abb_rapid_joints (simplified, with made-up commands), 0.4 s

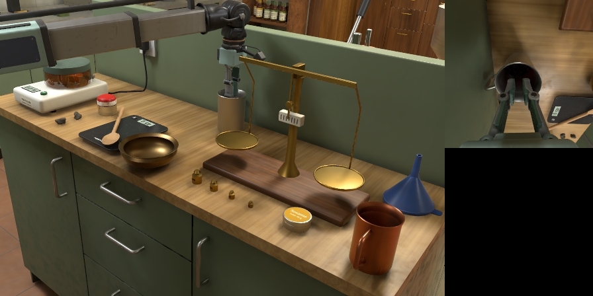R joints 24 95 196 168 0 -95 -119, 801 -334 128, 0 0 -100, -100 -8 0, 15. Torso joints 655. Base. Camera -241 -1130 567, 71 56 -43, 63 -77 3
MoveAbsJ [24.0,95.0,195.5,168.0,0.0,-94.8,-118.7], v10, fine, tool0;
g_MoveTo 14.9;
Set_torso [654.6];
Set_base [0.0,0.0,0.0];

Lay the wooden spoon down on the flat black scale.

MoveAbsJ [24.1,100.0,180.4,153.4,0.0,-99.8,-118.8], v200, fine, tool0;
Set_base [0.0,0.2,0.0];
